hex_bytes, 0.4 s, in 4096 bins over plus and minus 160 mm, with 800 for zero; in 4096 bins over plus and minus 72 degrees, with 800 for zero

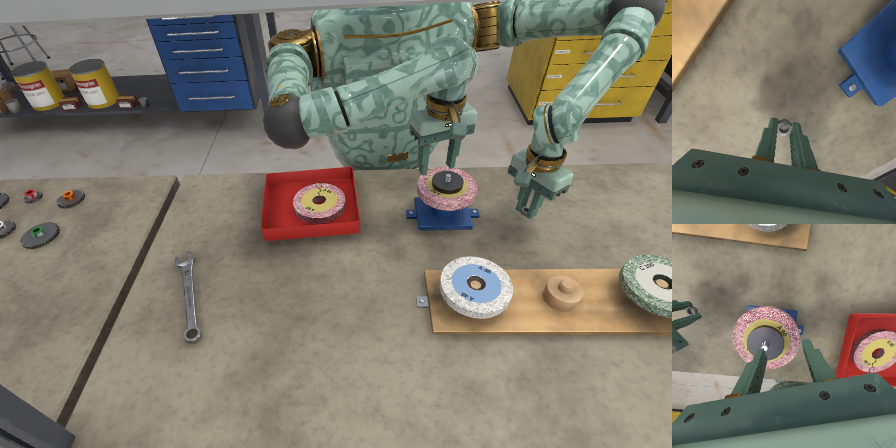R 173 519 677, 0 100 1, -96 0 -29, 50. L 375 636 658, 1 100 -1, -52 1 86, 18. Base. Camera 678, -4 71 71, 100 6 0

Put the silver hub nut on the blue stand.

8C3CB97FE8008008008BC8F18C93CC8007FC96BFFF800800800
